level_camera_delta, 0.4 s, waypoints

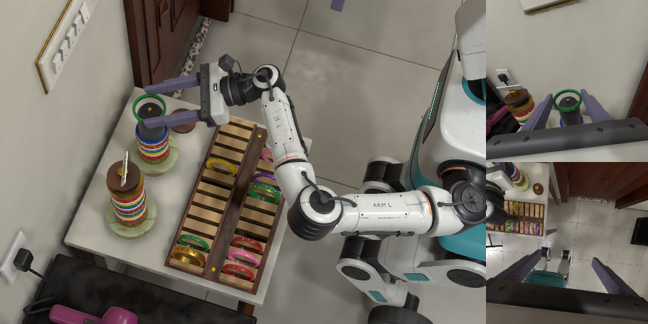R 284 1133 1013, 0 100 0, 33 0 94, 128. L -117 1305 797, -94 34 -4, -4 0 100, 70. Base. Camera 1531, 5 89 46, 100 -6 0

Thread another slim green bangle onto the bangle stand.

R500500500 L500551500499500500491 B500500500
